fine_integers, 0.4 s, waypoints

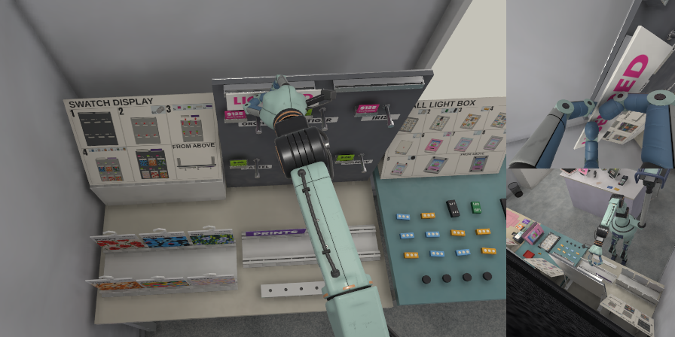R 740 127 674, 88 10 -47, -48 19 -86, 20, tips 0 15 130, 17 11 109, -16 11 108. Base. Camera 207 200 1425, 41 -2 -91, -5 -100 0
74009,12677,67411,-14120,16136,-7414,2043,0,1482,13004,1661,1130,10855,-1632,1111,10812,0,0,0

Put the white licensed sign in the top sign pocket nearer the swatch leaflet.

78876,13391,68129,-13707,15751,-7595,2589,0,2453,11783,1675,969,10921,-1613,1003,10834,-6,-1,1
